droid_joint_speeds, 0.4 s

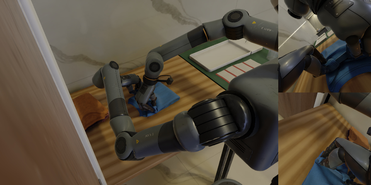R joints 97 14 -100 65 -61 51 145, 459 187 42, 3 -29 -96, -8 95 -29, 1, tips 15 34 124, 24 50 125, 6 53 125, -13 50 122. L joints 31 39 -12 86 94 -85 -63, 586 183 43, 1 -30 -95, -7 95 -30, 0, tips 16 -36 124, 24 -52 125, 6 -52 126, -13 -48 121. Torso joints 590. Base. Camera -167 512 766, 69 -30 -66, -48 -87 -10

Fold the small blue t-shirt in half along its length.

[-0.12, 0.15, 0.07, 0.15, -0.01, -0.19, -0.08, 1.00, -0.007, -0.052, 0.027, 0.004, 0.043, 0.019, 0.000, 0.027, 0.011, -0.002, 0.022, 0.002, 0.05, 0.05, -0.13, 0.09, -0.16, 0.00, 0.14, 1.00, -0.006, 0.048, 0.026, 0.005, -0.043, 0.018, 0.000, -0.031, 0.008, -0.001, -0.026, 0.003, 0.000, 0.000, 0.000, 0.000]
